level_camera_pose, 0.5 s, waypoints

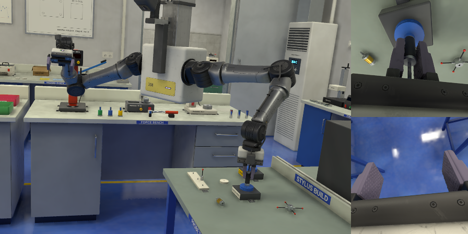R -526 181 1771, 13 57 -81, -98 -4 -18, 94. L 320 499 1374, 0 100 0, 98 0 -18, 18. Base. Camera 1384, 2 21 98, 100 -8 0
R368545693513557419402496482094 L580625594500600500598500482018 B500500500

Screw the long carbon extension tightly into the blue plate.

L580625594500600500526500404009
